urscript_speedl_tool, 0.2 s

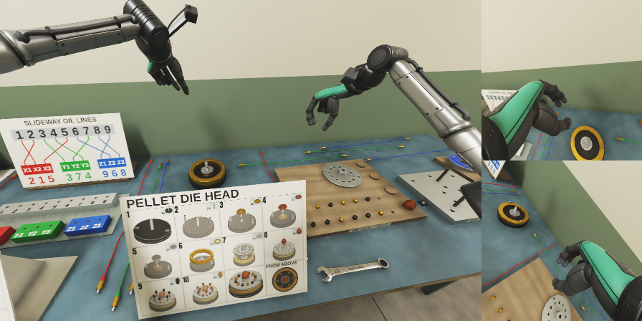R 251 256 527, 0 100 1, -57 -1 82, 31, tips 15 23 124, 24 70 125, 6 70 125, -10 40 66, -21 39 60. L -183 161 583, 25 91 34, 61 12 -78, 32, tips 15 -23 124, 24 -70 125, 6 -70 125, -10 -40 66, -21 -39 60. Base. Head -5 36. Camera 563, 0 61 79, 100 0 0

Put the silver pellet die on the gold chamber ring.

speedl(in_tool([0.000, 0.000, 0.000, 0.00, 0.00, 0.00]), a=5) # right
rq_move(172) # right
set_thumb([0.000, 0.000, 0.000]) # right
set_index([0.000, 0.000, 0.000]) # right
set_middle([0.000, 0.000, 0.000]) # right
set_ring([0.000, 0.000, 0.000]) # right
set_little([0.000, 0.000, 0.000]) # right
speedl(in_tool([0.000, 0.000, 0.000, 0.00, 0.00, 0.00]), a=5) # left
rq_move(171) # left
set_thumb([0.000, 0.000, 0.000]) # left
set_index([0.000, 0.000, 0.000]) # left
set_middle([0.000, 0.000, 0.000]) # left
set_ring([0.000, 0.000, 0.000]) # left
set_little([0.000, 0.000, 0.000]) # left
set_base([0.001, -0.006, -0.01])
set_head([0.00, 0.00])
